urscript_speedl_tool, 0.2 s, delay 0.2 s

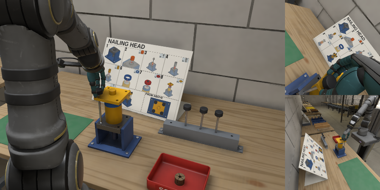R -141 382 743, 0 100 -1, 19 1 98, 31, tips 13 17 105, 20 61 106, 5 61 105. Base. Camera 605, 0 47 88, 100 0 0

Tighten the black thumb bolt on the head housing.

speedl(in_tool([-0.001, 0.002, 0.000, -0.01, -0.01, -1.42]), a=5)
rq_move(156)
set_thumb([0.000, 0.000, 0.000])
set_index([0.000, 0.000, 0.000])
set_middle([0.000, 0.000, 0.000])
set_base([0.000, 0.000, 0.00])
